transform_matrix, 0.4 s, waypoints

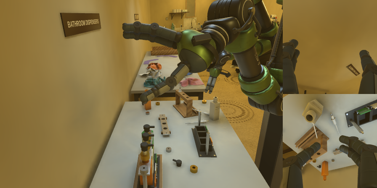R 195 -259 221, 23 -4 -97, 29 96 3, 40, tips 0 -29 145, 12 28 146, -12 28 147. L 511 494 572, 96 28 -8, -25 64 -72, 126, tips 0 75 145, 12 -74 147, -12 -74 147. Base. Camera 465 862 653, 11 -92 -37, -99 -9 -7
right matrix: -0.930 0.288 0.230 0.195 0.287 0.957 -0.040 -0.259 -0.231 0.029 -0.972 0.221; gripper: 0.040; thumb: 0.000 -0.029 0.145; index: 0.012 0.028 0.146; middle: -0.012 0.028 0.147
left matrix: 0.152 -0.252 0.956 0.511 -0.713 0.641 0.282 0.494 -0.684 -0.725 -0.082 0.572; gripper: 0.126; thumb: 0.000 0.075 0.145; index: 0.012 -0.074 0.147; middle: -0.012 -0.074 0.147
base: 0.000 0.000 0.000

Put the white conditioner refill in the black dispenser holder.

right matrix: -0.998 0.068 0.006 0.144 0.068 0.998 -0.010 -0.292 -0.007 -0.009 -1.000 0.192; index: 0.012 0.027 0.146
left matrix: 0.150 -0.254 0.956 0.511 -0.714 0.641 0.282 0.495 -0.684 -0.725 -0.085 0.571
